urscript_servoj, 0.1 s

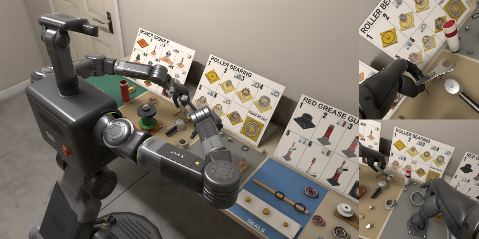R joints 115 85 -121 136 -119 48 -106, 377 -249 192, 3 38 -93, 100 -8 0, 72, tips 15 -12 123, 15 106 124, 7 43 74, -10 40 66, -21 39 60. L joints 72 23 -83 90 45 -64 51, 539 14 87, 0 0 -100, -93 36 1, 14, tips 15 -31 124, 24 -60 125, 6 -60 125, -10 -43 56, -22 -42 51. Torso joints 358. Base. Camera -384 -811 1054, 56 51 -65, 67 -74 0
servoj([2.0135, 1.4754, -2.1164, 2.3743, -2.0799, 0.8437, -1.8419]) # right
rq_move(65) # right
set_thumb([0.015, -0.012, 0.123]) # right
set_index([0.015, 0.106, 0.124]) # right
set_middle([0.007, 0.043, 0.074]) # right
set_ring([-0.010, 0.040, 0.066]) # right
set_little([-0.021, 0.039, 0.060]) # right
servoj([1.2482, 0.4071, -1.4463, 1.5682, 0.7874, -1.1187, 0.8864]) # left
rq_move(217) # left
set_thumb([0.015, -0.031, 0.124]) # left
set_index([0.024, -0.060, 0.125]) # left
set_middle([0.006, -0.060, 0.125]) # left
set_ring([-0.010, -0.043, 0.056]) # left
set_little([-0.022, -0.042, 0.051]) # left
set_torso([0.358])
set_base([0.000, 0.000, 0.0000])

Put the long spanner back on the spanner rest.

servoj([2.0141, 1.4752, -2.1155, 2.3740, -2.0778, 0.8462, -1.8428]) # right
rq_move(64) # right
set_ring([-0.010, 0.041, 0.065]) # right
servoj([1.2140, 0.3473, -1.4500, 1.5305, 0.6713, -1.2067, 1.0678]) # left
rq_move(255) # left
set_thumb([0.017, -0.054, 0.116]) # left
set_index([0.022, -0.051, 0.121]) # left
set_middle([0.005, -0.050, 0.121]) # left
set_ring([-0.010, -0.043, 0.055]) # left
set_little([-0.021, -0.042, 0.051]) # left
set_base([0.000, 0.000, 0.0001])
